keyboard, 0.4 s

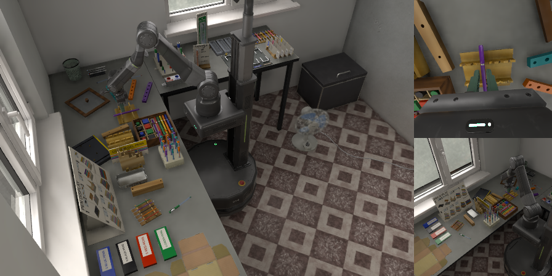R -528 1450 1638, 0 100 0, -37 0 93, 15. Base. Camera 1514, -1 72 69, 100 2 0

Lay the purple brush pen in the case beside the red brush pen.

> f22 s1
